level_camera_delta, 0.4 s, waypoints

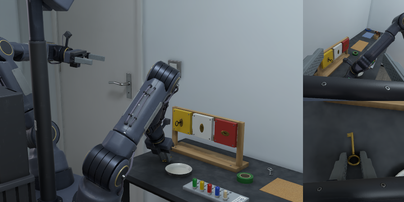R 56 638 1560, 27 86 44, 85 0 -53, 24. L -234 222 1618, 94 13 -31, -31 -1 -95, 110. Camera 654, 0 24 97, 100 0 0

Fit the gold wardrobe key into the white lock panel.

R500488500500500500476 L500500500500500500500
